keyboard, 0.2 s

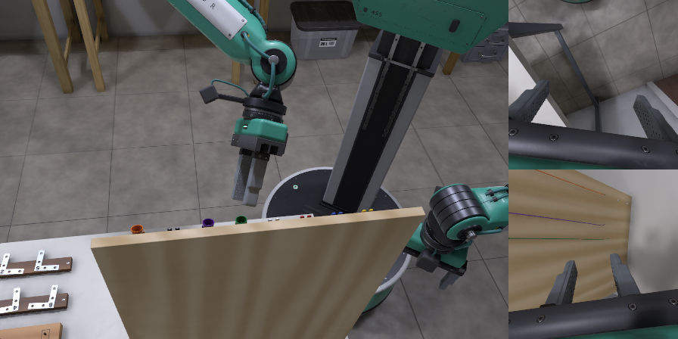R 24 576 420, -18 66 -73, -32 66 68, 44. L 376 797 415, 0 100 0, 90 0 -44, 110. Base. Camera 923, 5 77 64, 100 -7 0

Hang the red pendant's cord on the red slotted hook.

R> d7 f36 w18 i2 e15 l12
